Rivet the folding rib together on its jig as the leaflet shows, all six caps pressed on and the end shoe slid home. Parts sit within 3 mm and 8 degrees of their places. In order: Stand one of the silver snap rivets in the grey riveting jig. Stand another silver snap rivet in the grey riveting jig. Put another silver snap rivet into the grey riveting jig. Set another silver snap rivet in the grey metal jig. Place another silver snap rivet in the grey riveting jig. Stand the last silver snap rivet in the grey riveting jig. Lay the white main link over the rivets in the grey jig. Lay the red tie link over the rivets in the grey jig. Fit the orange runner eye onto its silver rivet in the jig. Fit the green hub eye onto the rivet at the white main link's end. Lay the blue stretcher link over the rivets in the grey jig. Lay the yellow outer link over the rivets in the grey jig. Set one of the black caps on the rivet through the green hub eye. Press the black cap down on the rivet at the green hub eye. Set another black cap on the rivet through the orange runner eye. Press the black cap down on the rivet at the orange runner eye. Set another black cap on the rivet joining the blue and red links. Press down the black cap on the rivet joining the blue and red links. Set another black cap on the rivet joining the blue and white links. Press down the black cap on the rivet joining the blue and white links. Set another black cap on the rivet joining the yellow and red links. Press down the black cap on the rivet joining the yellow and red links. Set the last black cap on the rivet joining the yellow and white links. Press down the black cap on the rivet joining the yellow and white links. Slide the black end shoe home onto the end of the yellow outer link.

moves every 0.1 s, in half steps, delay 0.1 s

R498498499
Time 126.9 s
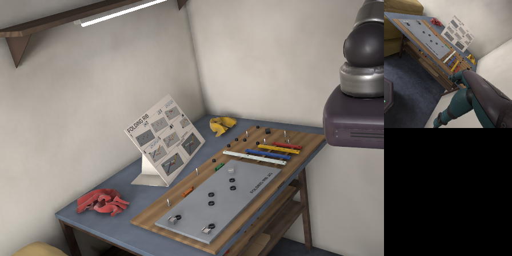C523 R636664599500600500412500547096t515488623i521606624m504606625r487607622l472604602e638532564

Rm500498500
Ri498500500m500481499r500489501l500498501
Ri496500500m500456485r500458494l502476507
Ri495500500m502446462r502437467l506446496
Rm502460457r503451448l507440468
Ri498500500m502484470l505463455
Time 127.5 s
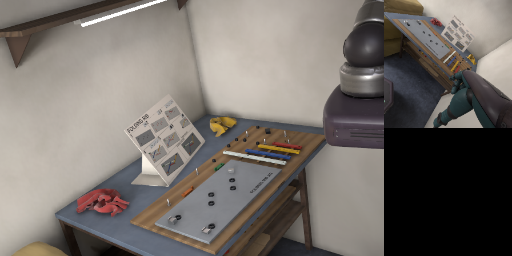C523 R636664600500600500412500547073t515488623i516604624m505547590r489542589l477548596e638532564

Rl501490466
Rm500499494l500500486
Rt500501500i500499500m500500496r500501495l500501494
Rt500512501i500489501
Rt500515501i500487501
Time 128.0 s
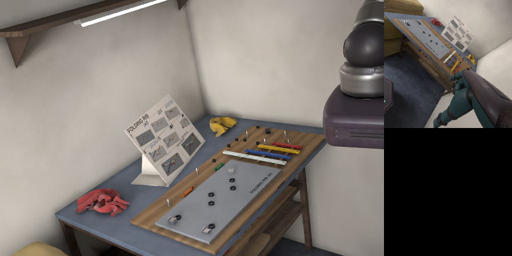C523 R636664600500600500412500547066t515492624i515601625m506544575r490540567l479539560e638532564

Rt500514501i500485501r500500499
Rt500513500i500486500
Rt500513500i500487500
Rt500513500i500488500
Rt500511500i500488500
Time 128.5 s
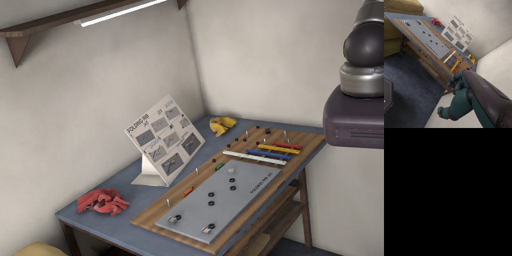C523 R636664600500600500412500547032t515514624i515578625m506544575r490540566l479539560e638532564

Rt500509500i500488500
Rt500509500i500488500
Rt500509500i500495500
Rt500506500i500496500
Rt501508498i501490497m500500499r500500499l500500499
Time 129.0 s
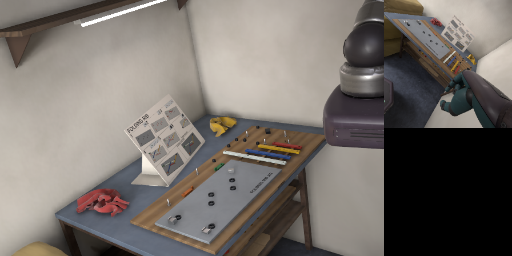C523 R636664600500600500412500547011t515528625i516565626m506544575r490540566l479539560e638532564

Rt500503500i500498500m500500499r499500500l501500500
Rt500510497i501491497m500500499r500500499l500501499
Rt499498500i499504501m500500501r500500501l500500501
Rt500506498i500494498m500500499r500500499l500500499
Rt500496501i499505501m500500501r500500501l500500501
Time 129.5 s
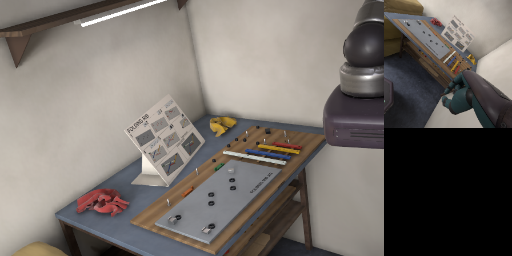C523 R636664600500600500412500547002t515534623i516558624m506544574r490540566l478539559e638532564

Rt500504499i500497499m500500499r500500499l501500499
Rt500496502i499506502m500500501r500500501l500500501
hold
hold
hold
Rl501500500
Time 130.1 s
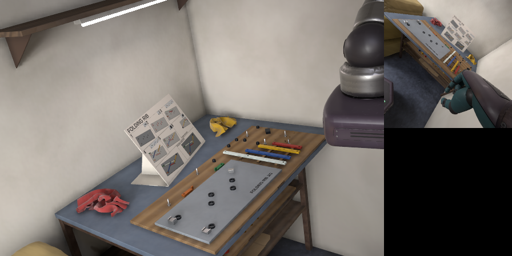C523 R636664599500600500412500547007t515531625i515562625m506544575r490540567l479539560e638532564

hold
R498498496
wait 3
R497500497
R496500499
R489500501498498499500
R482500506497498497500
R473502511494496498500
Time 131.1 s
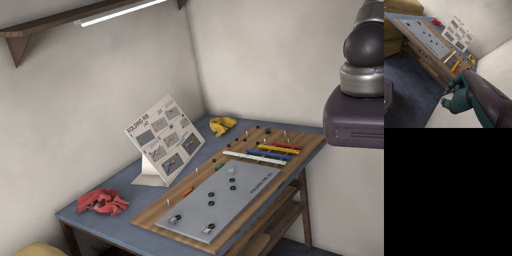C523 R635664600500600499412501547007t515531625i515562625m506544575r490540567l479539560e637531564

R462504515493494497500
R451504519490492497500
R441504522488492496500
R432506527488490493500
R421506528486488491500
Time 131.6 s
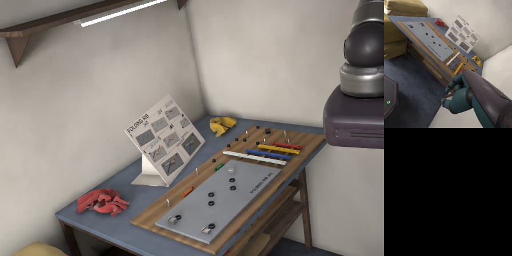C523 R625665604503600492409506542007t515531625i515562625m506544575r490540567l479539560e629532570

R411508531486488489500e427504533
R399508529484488487500e420504533
R391508530487486484500e412504529
R379506528488486483500e401504528
R368506527491486482500e391504523
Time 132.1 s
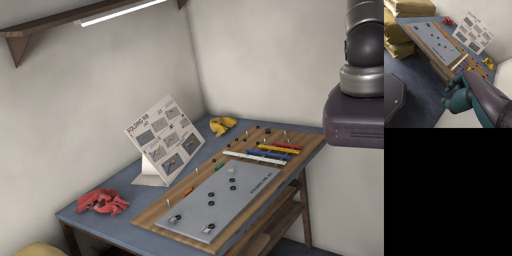C523 R605667610514597483407519532007t515531625i515562625m506544575r490540567l479539560e612533576

R357504524492486481500e382504518
R348504519495486481500e376506510
R339504511498486480500e371506501
R328504502501486480500e367506490
R320502493504486483500e364506480
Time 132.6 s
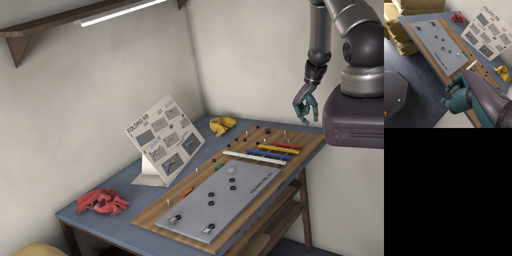C523 R574668614529594481408533522007t515531625i515562625m506544575r490540567l479539560e586534578

R313500483507486485500e365506470
R308498470510486488500e366504459
R303498457512486489500e369504448
R301496444515488491500e373504438
R299494430517488495500e377506429
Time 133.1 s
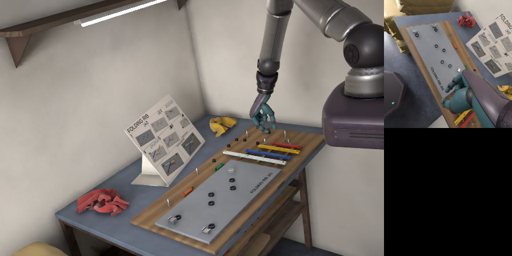C523 R534668609540591490410541515007t515531625i515562625m506544575r490540567l479539560e558535570

R298492416518490499500e385504420
R296490399519492505500e393506413
R296488384517494511500e402504408
R299486370515496517500e412506405
R307484357514498521500e422506403
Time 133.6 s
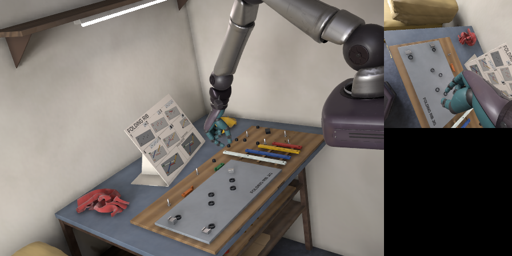C523 R492666589537593503408536514007t515531625i515562625m506544575r490540567l479539560e536536552

R319480346511498524500e430506402
R334478337507496526500e440504403
R349476331501494527500e449504404
R367476331499494527500e458506409
R386476333494494526500
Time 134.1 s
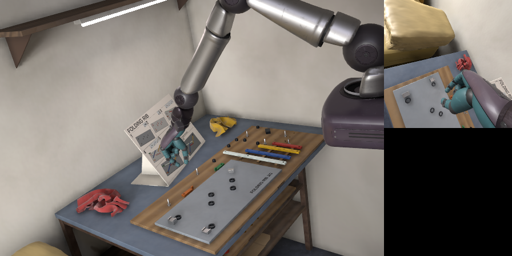C523 R456662556520598509403519513007t515531625i515562625m506544575r490540567l479539560e524537531

R403476340493494525500
R420476351492494522500
R436478363491494518500
R450482380490494515500
R462484400491494514500
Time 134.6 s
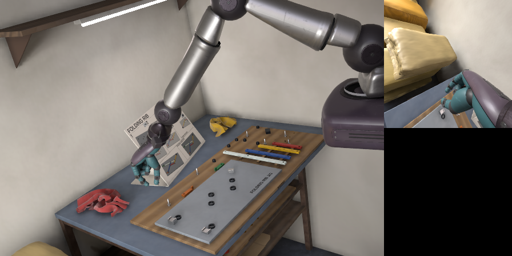C523 R438658524506600504400505508007t515531625i515562625m506544575r490540567l479539560e520537516

R473486422493496512500
R484490443
R492492465496498505500
R499496486
hold
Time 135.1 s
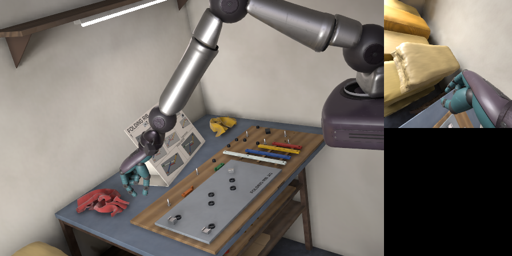C523 R434656513500600500400500506007t515531625i515562625m506544575r490540567l479539560e519537511

hold
hold
hold
R504498501
R507498503
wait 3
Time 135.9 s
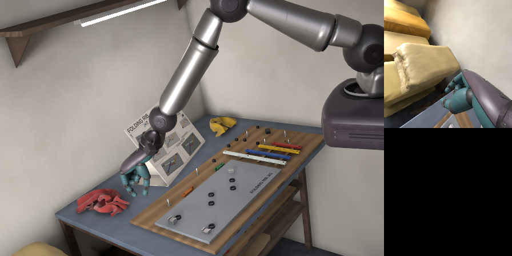C523 R434656513500600500400500506007t515531625i515562625m506544575r490540567l479539560e519537511

hold
R504500501
R504508501e498512499
R504522501e498526499
R503538503e498542499
R502554501e497556500
R502562501e494564501
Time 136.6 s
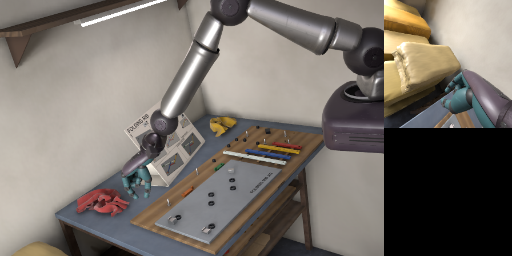C523 R435661513500600500400500506007t515531625i515562625m506544575r490540567l479539560e519542511

R503562500e494562501
R503552500e497556500
R503548500e500552500
R503548503e500554500
R503550503e500556500
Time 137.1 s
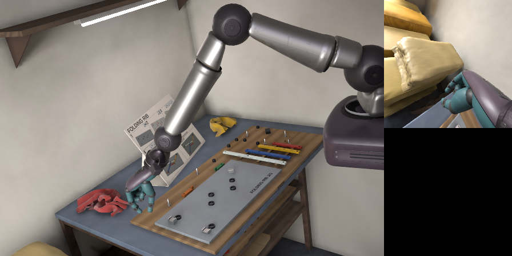C523 R434673513500600500400500506007t515531625i515562625m506544575r490540567l479539560e518554512

R503552503e500556500
R503552500e498558499
R503554500e498558499
R503552500e498556499
R502550501e498554499
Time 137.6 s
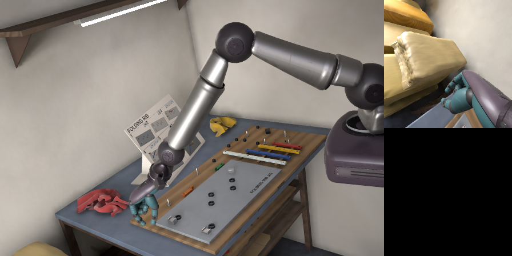C523 R434684513500600500400500506007t515531625i515562625m506544575r490540567l479539560e518566511

R502548501e500552500
R503542503e503548500
R504530501e504538498
Re504522498
hold
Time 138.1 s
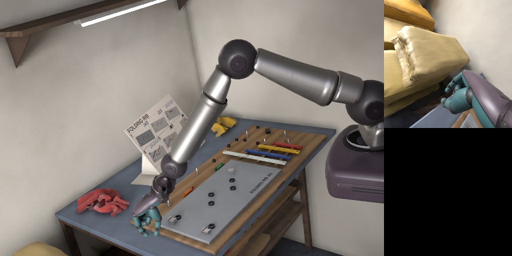C523 R434693513500600500400500506007t515531625i515562625m506544575r490540567l479539560e519574511

hold
hold
hold
B502497500
B505489500
B511479500
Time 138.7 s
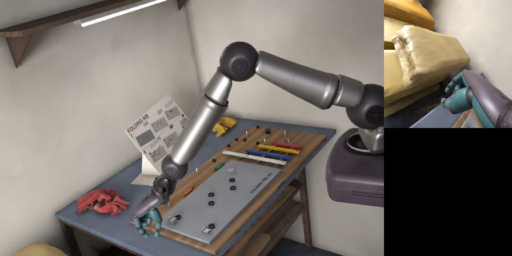C523 R435694514500600500400500506007t515531625i515562625m506544575r490540567l479539560e519574513

B516469500
B521460500
B524452500
B527446501
B530442501
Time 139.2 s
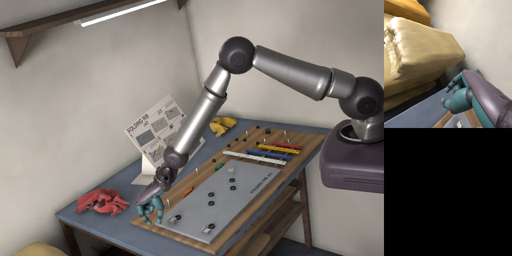C523 R435694536500600500400500506007t515531625i515562625m506544575r490540567l479539560e520574538

B531440500
B532439500
B531439500
B530442501
B527446500
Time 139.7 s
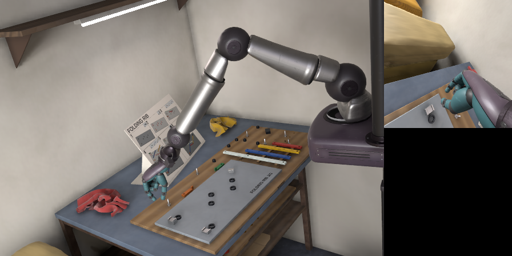C523 R436694571500600500400500505007t515531625i515562625m506544575r490540567l479539560e520574573

B525452500
B521459500
B517468501
B512477500
B506487500
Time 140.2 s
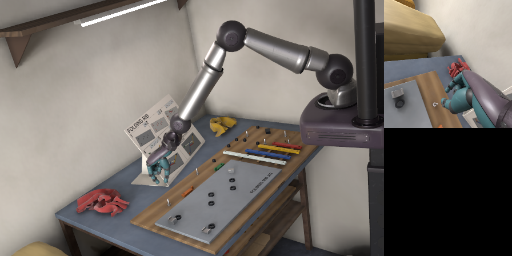C523 R436694596500600500400500505007t515531625i515562625m506544575r490540567l479539560e521574595

hold
hold
hold
hold
hold
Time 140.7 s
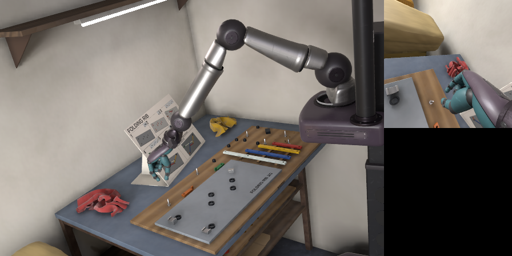C523 R436694597500600500400500505007t515531625i515562625m506544575r490540567l479539560e521574596

hold
hold
hold
R504510508500502500500
R507524513
R506546515
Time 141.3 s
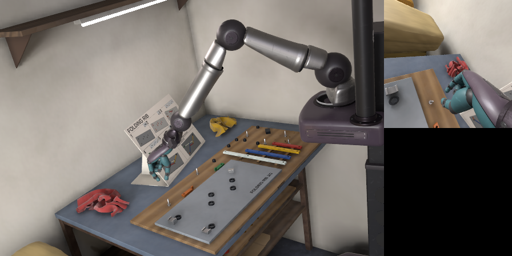C523 R436695598500600500400500506007t515531625i515562625m506544575r490540567l479539560e520575597

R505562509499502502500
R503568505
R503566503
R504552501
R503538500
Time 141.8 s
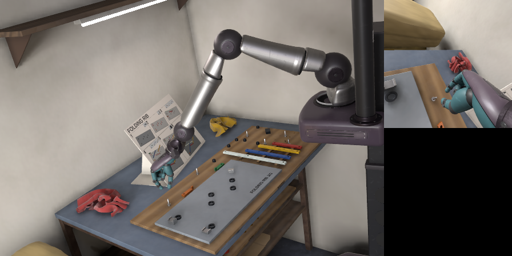C523 R437707600500600500400500507007t515531625i515562625m506544575r490540567l479539560e516585600

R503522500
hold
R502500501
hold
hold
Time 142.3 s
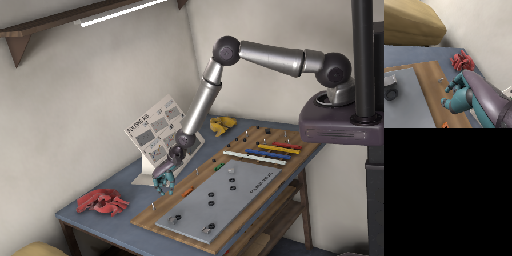C523 R437711600500600500400500507007t515531625i515562625m506544575r490540567l479539560e515587600

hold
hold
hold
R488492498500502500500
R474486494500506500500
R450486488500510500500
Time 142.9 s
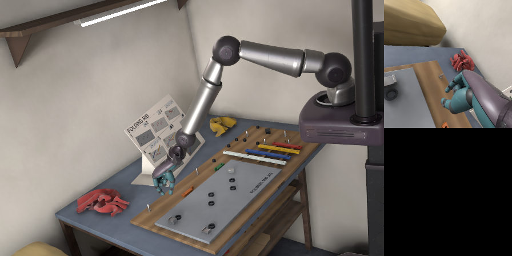C523 R436711600500600500400500507007t515531625i515562625m506544575r490540567l479539560e515587598

R437492482500512500500
R433500482500514500500
R439506484500512500500
R458514489
R477518494502504501500
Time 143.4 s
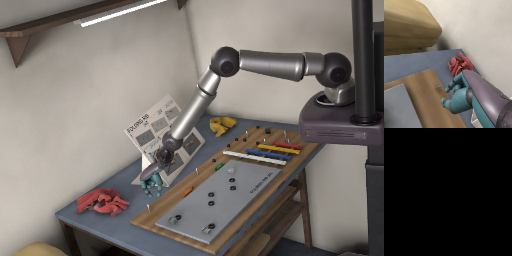C523 R423711597500600499401501516007t515531625i515562625m506544575r490540567l479539560e512597586

R491514498
hold
hold
hold
hold
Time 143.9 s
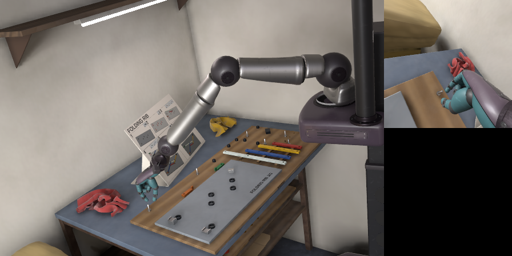C523 R421713596500600500401500517007t515531625i515562625m506544575r490540567l479539560e511600584

hold
R504498501
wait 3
R493492499
R484486497
R480492496
R485504496
hold
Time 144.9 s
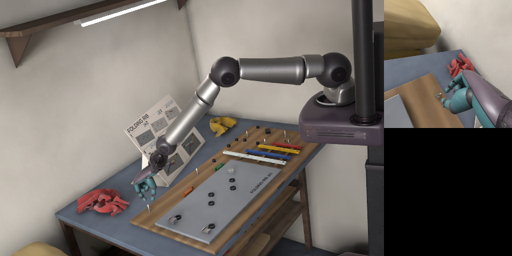C523 R418712596500600500401500517007t515531625i515562625m506544575r490540567l479539560e511601583

R498506499
hold
hold
hold
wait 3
R502510501
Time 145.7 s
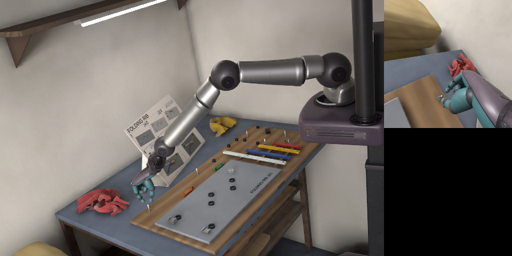C523 R417713595500600500401500517007t515531625i515562625m506544575r490540567l479539560e511603583

R502522501
R502532501
R502534501
R502526501499500502500
R502520501t500506500i501495500
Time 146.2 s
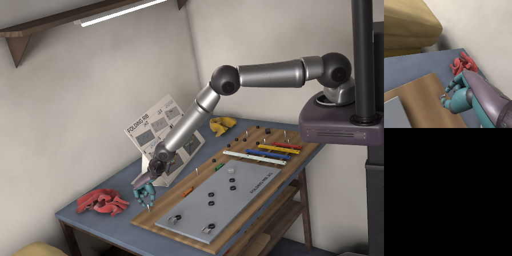C523 R417719595500600500401500517007t515531625i515562625m506544575r490540567l479539560e510608583

hold
R504506501t500506500i501495500
Rt500505500i500495500
Rt500505500i500495500
Rt500502499i500498499
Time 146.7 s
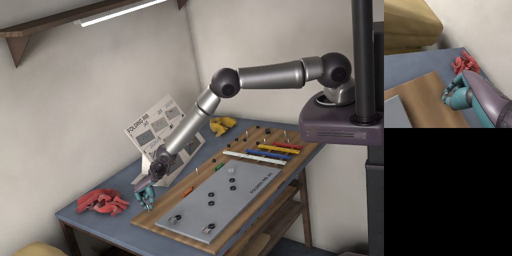C523 R417721595500600499401500517000t515538625i516556626m506544575r490540567l479539560e510609584

Rt500503499i500498499m500500498r500500498l500500499
Rl500500498
Rm500500498r500500498
hold
hold
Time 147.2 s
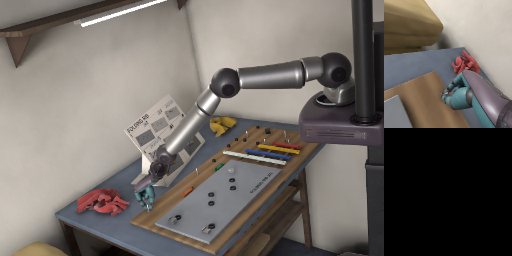C523 R417721595500600499401500517000t515538625i516557626m506544572r490540564l479539558e510609584

R504478498
R511460493
R532444477500502500500
R556444460500506500500
R580456439500508500500
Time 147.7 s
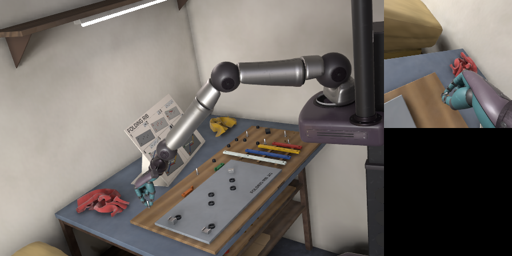C523 R421714592499600499402500518000t515538625i516557626m506544572r490540564l479539558e512600581

R596472426500510500500
R601488422501510498500
R599496426501510498500
R586504436501510498500
R571508447500508500500
